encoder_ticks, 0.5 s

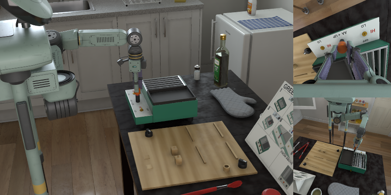R joints -93 109 87 106 71 88 -168, 605 287 148, 0 -1 -100, 44 90 0, 27. Torso joints 619. Base. Camera 150 -1312 939, 27 85 -45, 95 -31 -4
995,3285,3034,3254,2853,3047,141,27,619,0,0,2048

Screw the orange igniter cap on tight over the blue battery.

997,3277,3051,3260,2865,3032,123,1,619,0,0,2048
